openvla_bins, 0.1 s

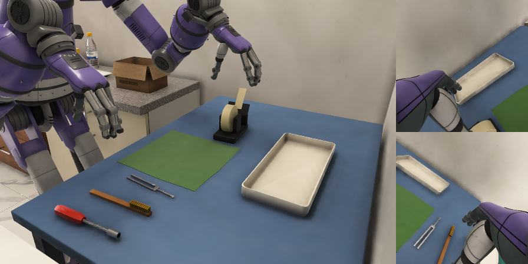R -202 -20 595, 0 91 42, 84 22 -49, 96, tips 15 -12 123, 21 106 124, 4 106 125, -13 107 122. L 95 -146 819, 0 91 42, -84 -23 49, 96, tips 15 12 123, 21 -106 124, 4 -106 125, -13 -107 122. Base. Camera 396, 0 -91 -42

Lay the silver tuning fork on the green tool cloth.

128 128 128 128 128 128 255 128 128 128 128 128 128 128 128 128 128 128 128 128 128 128 128 128 128 255 128 128 128 128 128 128 128 128 128 128 128 128 130 130 128
